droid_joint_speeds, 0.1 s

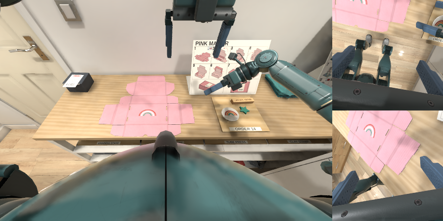R joints 55 53 -55 87 110 -73 -20, 504 -202 993, 4 72 -70, 68 -53 -51, 110. L joints 119 1 -91 75 -61 97 -104, 411 -70 1217, 0 0 -100, 0 -100 0, 110. Torso joints 452. Base. Head 0 53. Camera 104 0 1372, 60 0 -80, 0 -100 0

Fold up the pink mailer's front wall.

[0.44, -0.73, -0.60, -0.41, -0.27, 0.04, -0.39, 0.00, 0.00, 0.00, 0.00, 0.01, 0.00, 0.00, 0.01, 0.00, 0.001, 0.000, 0.000, 0.00, 0.00, 0.00]
